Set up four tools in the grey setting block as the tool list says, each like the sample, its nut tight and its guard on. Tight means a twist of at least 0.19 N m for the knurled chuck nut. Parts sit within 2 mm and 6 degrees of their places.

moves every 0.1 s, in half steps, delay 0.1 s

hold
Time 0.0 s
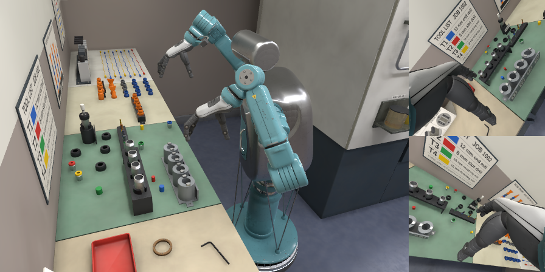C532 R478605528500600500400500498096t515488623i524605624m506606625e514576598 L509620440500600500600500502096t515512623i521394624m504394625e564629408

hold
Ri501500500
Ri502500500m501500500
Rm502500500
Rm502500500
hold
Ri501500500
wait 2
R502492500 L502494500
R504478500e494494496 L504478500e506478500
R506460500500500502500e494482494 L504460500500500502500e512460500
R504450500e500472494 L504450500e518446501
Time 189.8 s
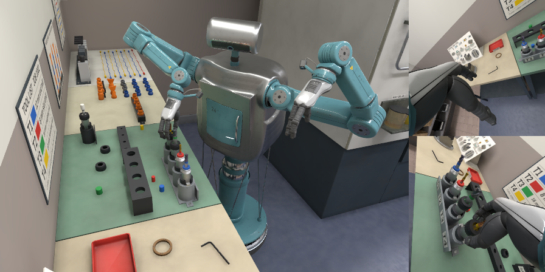C532 R474656501499600500480500402046t515516624i524577625m507577625e430583574 L576608439500600500565500576096t515512623i521394624m504394625e639614463

R496502498500418498500e480514549
R496500498500424498500
R498498498500426498500e473548517
R498500498500426500500e464584501
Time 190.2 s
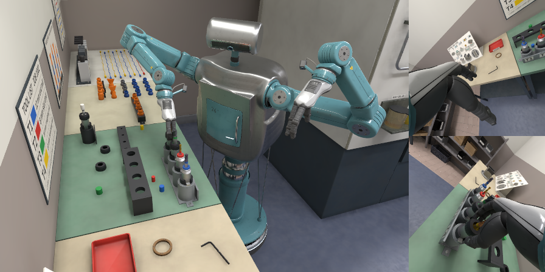C532 R474656501500600500530500405046t515516624i524577625m507577625e425588581 L576608439500600500565500576096t515512623i521394624m504394625e640614463

R498500498500420500500e464602489
R498502500500410500500e477598471
R498502500500402500500
R500500500500396500500
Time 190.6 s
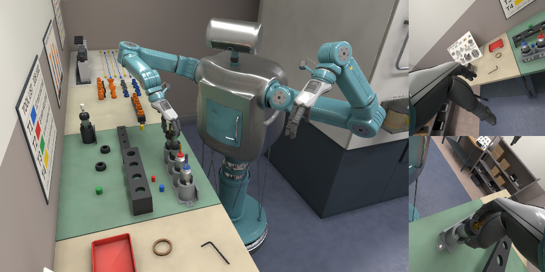C532 R473656501500600500584500446046t515516624i524577625m507577625e420607575 L576608439500600500565500576096t515512623i521394624m504394625e640614463

R502502500500392500500
R500502498500390500500e532520409
R500500498500392500500
R502500498500392502500e550496410
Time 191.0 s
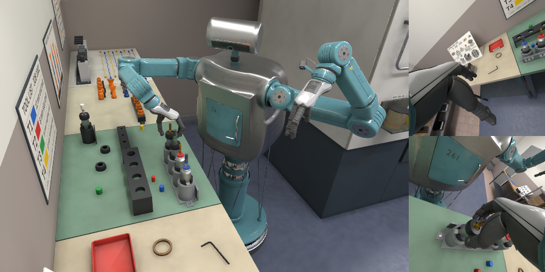C532 R474656501501600500598499521046t515516624i524577625m507577625e426613558 L576608439500600500565500576096t515512623i521394624m504394625e640614463

R502500498500392502500e555488416
R500500498500392504500e557484424
R500502498500392504500e559470434
R500500498498392504500e560442448
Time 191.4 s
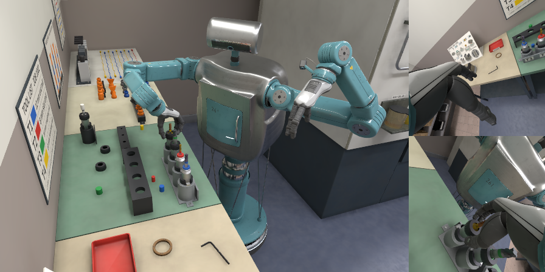C532 R474656501502600500563499578046t515516624i524577625m507577625e437610542 L576608439500600500565500576096t515512623i521394624m504394625e640614463

R500498500498398504500t501504500i500497500m500497500e558430462
R500498502500416504500t501506500i500496500m500496500
R500500500500442502500i500496500m500496500e529470485
Rt500505500i500496500m500496500
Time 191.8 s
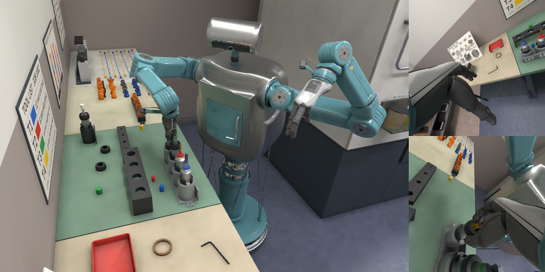C532 R474656501501600500497500600039t515520624i524573625m507574625e446601536 L576608439500600500565500576096t515512623i521394624m504394625e640614463

R500500500500500502500t500499500i500496500m500501500e508482500
R498500500500526502500t500501500i500499500m500499500e498490506
R498500500500548500500t500510498i499497499m500496499
R498502500500574500500t501516497i499495499m500493499
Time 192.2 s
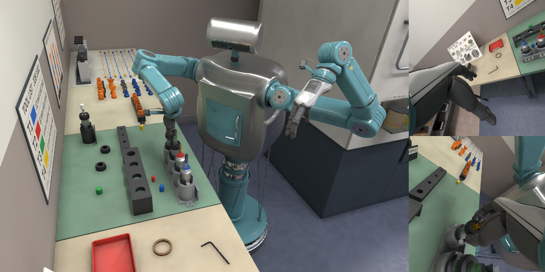C532 R474656501500600500507500600038t515520625i524572625m507574625e446598537 L576608439500600500565500576096t515512623i521394624m504394625e639614463

R500502500500592500500t501514497m500494499
R500500500500602500500t502514497i499493499m500493498
R500500500500606500500t502515497i499492499m499492498e447494564
R500500500498608500500t502516497
